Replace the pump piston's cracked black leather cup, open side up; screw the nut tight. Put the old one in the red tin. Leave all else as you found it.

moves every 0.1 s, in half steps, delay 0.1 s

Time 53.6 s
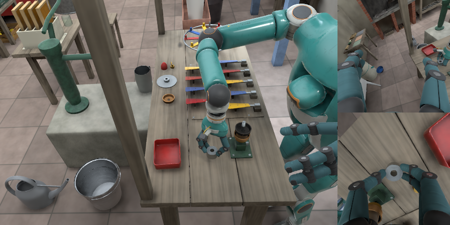C545 R522691386491599488418500557029t500476645i512521646m488523646e529630468 L547594315410542508526539588126t500575645i512426647m488426647e643620278

R500538500500502500500
R500530500
R500518500
hold
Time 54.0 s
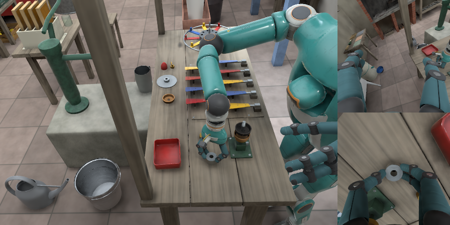C545 R522697386491599488418500558029t500476645i512521646m488523646e530634468 L547594315410542508526539588126t500575645i512426647m488426647e643620278

hold
Rt500516495i500488496m500487496
R500498500t500505499i500496499m500496499
R500496500t500499500i500501500m500501500
R500492500t500498500i500502500m500502500
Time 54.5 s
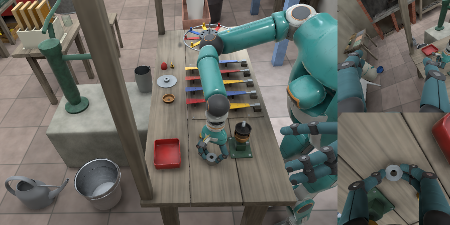C545 R522697386491599488418500558031t500475645i512521646m488524646e530633468 L547594315410542508526539588126t500575645i512426647m488426647e643620278

R500472500496498501500t500497500i500503500m500503500
R502446502492496503500t500497500i500504500m500504500
R505422505489494505500t500488500i500514500m500512500
R509406507489492505500t500486500i500517500m500515500e494450530
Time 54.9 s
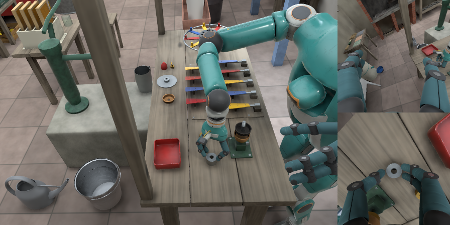C545 R522689386490598484417501556038t500471645i512525647m488528647e529629472 L547594315410542508526539588126t500575645i512426647m488426647e643620278

R511398507489490507500t500488500e496444530
R513398508487490506500i500508500e498450530
R528408516487492506500i500504500
R545420524489492507500
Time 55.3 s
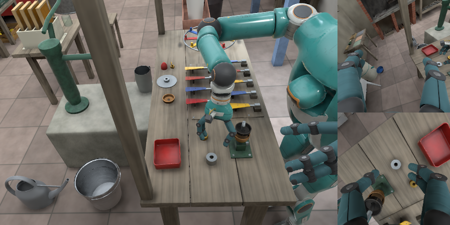C545 R525667388487596474413502550066t500458645i512541647m488541647e529618479 L547594315410542508526539588126t500575645i512426647m488426647e643621278

R566444532489492507500t500499500
R584470541489492507500
R587490545489492507500
R580500540489494507500
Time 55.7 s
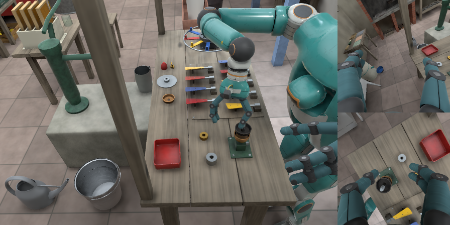C545 R540656395483592465410500545067t500457645i512542647m488541647e530615488 L547594315410542508526539588126t500575645i512426647m488426647e643620278

R557514527492496503500
R531522514496496501500
R511518505e501506508
Re501498504
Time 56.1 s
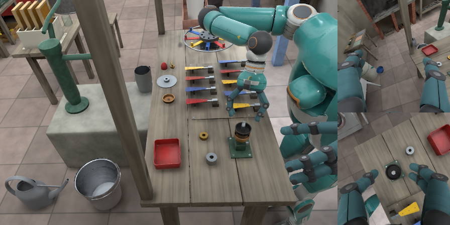C545 R551660400482589459409500542067t500457645i512542647m488541647e531617492 L547594315410542508526539588126t500575645i512426647m488426647e643620278

R500500500500500500500
hold
hold
hold
